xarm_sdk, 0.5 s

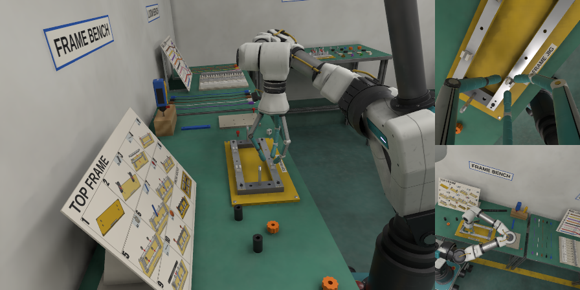R 385 -129 58, 4 5 -100, -99 -16 -5, 27, tips 0 -20 199, 17 10 199, -18 10 200. Base. Camera 447 650 510, 11 -88 -46, -99 -8 -7
arm.set_servo_cartesian([384.8, -129.4, 57.6, -177.1, 2.2, -80.9])
arm.set_gripper_position(133)
arm.move_thumb(0.0, -20.1, 199.0)
arm.move_index(17.1, 10.1, 199.2)
arm.move_middle(-17.5, 10.1, 199.6)
base.move(0.0, 0.0, 0.0)

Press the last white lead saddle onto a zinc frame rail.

arm.set_servo_cartesian([374.9, -253.2, 71.0, -179.7, -0.2, -65.8])
arm.set_gripper_position(134)
arm.move_thumb(0.0, -19.3, 199.1)
arm.move_index(17.2, 10.1, 199.1)
arm.move_middle(-17.7, 10.5, 199.9)
base.move(-0.1, 0.1, 0.0)
